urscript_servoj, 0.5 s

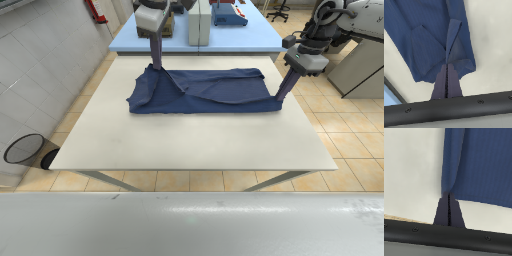R joints 105 46 -110 71 -75 90 -67, 527 -353 868, -11 0 -99, 99 0 -11, 3. L joints 113 13 -104 67 -79 95 -48, 569 120 979, 13 19 -97, -98 15 -10, 3. Torso joints 274. Base. Head 0 57. Camera 140 0 1230, 55 0 -84, 0 -100 0
servoj([1.8286, 0.8014, -1.9250, 1.2443, -1.3042, 1.5789, -1.1682]) # right
rq_move(250) # right
servoj([1.9720, 0.2345, -1.8078, 1.1705, -1.3811, 1.6653, -0.8347]) # left
rq_move(250) # left
set_torso([0.274])
set_base([0.000, 0.000, 0.0000])
set_head([-0.0002, 0.9929])

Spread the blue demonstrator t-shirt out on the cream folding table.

servoj([1.7760, 0.6999, -1.9204, 1.0543, -1.2745, 1.6211, -1.2540]) # right
rq_move(249) # right
servoj([1.8615, 0.1914, -1.8092, 0.9759, -1.4427, 1.5444, -1.1242]) # left
rq_move(251) # left
